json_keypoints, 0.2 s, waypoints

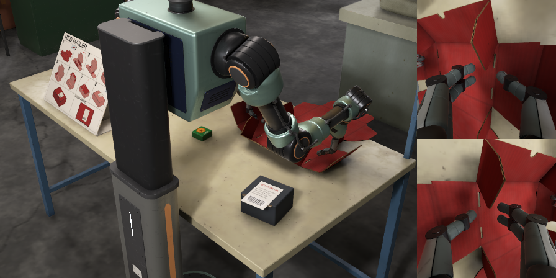R 501 -125 61, -17 47 -86, 0 88 48, 35, tips 0 -26 145, 12 26 146, -12 26 147. L 500 130 63, -16 -48 -86, -1 87 -49, 35, tips 0 26 145, 12 -26 147, -12 -26 147. Base. Camera -774 -1050 1048, 56 64 -52, 75 -66 -3
{"right": {"points": [521.5, -181.3, 164.6, 501.1, -148.6, 47.7, 501.0, -100.5, 74.1], "thumb": [0.0, -26.0, 144.9], "index": [11.5, 25.9, 146.5], "middle": [-11.5, 26.1, 146.8]}, "left": {"points": [519.9, 187.8, 166.3, 500.0, 153.9, 49.6, 500.3, 105.8, 76.6], "thumb": [0.0, 26.0, 145.1], "index": [11.5, -26.4, 146.9], "middle": [-11.5, -26.0, 146.9]}, "base": [0.0, 0.0, 0.000]}

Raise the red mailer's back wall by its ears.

{"right": {"points": [544.2, -182.5, 192.2, 542.7, -148.6, 73.8, 542.8, -100.2, 100.6], "thumb": [0.0, -26.5, 145.0], "index": [11.5, 26.1, 146.4], "middle": [-11.5, 26.5, 146.8]}, "left": {"points": [540.6, 188.1, 194.9, 540.4, 154.5, 76.3, 540.7, 105.3, 103.5], "thumb": [0.0, 27.3, 145.7], "index": [11.5, -26.4, 147.0], "middle": [-11.5, -26.1, 146.3]}, "base": [0.4, -0.6, -0.001]}
